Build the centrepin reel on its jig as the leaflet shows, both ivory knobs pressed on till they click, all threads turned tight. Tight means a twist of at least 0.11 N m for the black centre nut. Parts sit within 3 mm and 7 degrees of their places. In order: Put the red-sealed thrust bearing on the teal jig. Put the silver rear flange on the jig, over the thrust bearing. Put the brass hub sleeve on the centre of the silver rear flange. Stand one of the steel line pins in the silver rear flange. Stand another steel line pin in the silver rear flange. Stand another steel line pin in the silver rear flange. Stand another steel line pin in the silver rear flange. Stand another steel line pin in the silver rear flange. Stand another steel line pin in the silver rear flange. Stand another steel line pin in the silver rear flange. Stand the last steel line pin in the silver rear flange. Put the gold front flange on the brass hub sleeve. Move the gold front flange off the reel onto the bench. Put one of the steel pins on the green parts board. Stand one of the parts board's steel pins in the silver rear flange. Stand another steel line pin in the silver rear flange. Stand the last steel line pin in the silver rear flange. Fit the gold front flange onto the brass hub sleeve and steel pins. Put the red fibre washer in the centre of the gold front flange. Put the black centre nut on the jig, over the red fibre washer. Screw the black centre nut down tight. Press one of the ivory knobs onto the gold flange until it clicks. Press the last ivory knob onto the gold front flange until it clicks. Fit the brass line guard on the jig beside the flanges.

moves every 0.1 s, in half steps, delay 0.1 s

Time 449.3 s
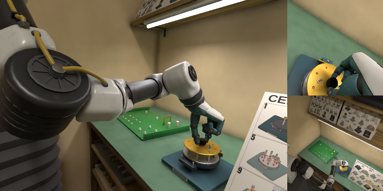C510 R547555370500600500595500531010t515529625i516564625m507545570r490542562l479541555e464509306

Rt500496500i500502500
Rt496497499i503501499
Rt491500499i509498499
Rt487505500i513495500
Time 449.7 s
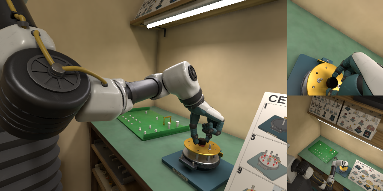C510 R547555370500600500595500531015t513525624i518567625m507545570r490542562l479541555e464509306

Rt488507500i512493500
Rt495508500i505493499
Rt502509500i498492499
Rt507510500i494490498
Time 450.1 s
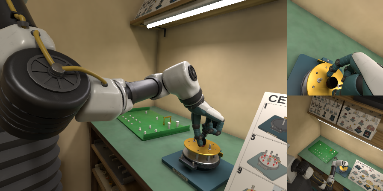C510 R547555370500600500595500531004t501533624i530559625m507545570r490542562l479541555e464509306

Rt509506500
Ri495492497
Rt509506499i495493497
Rt509506499i494493497
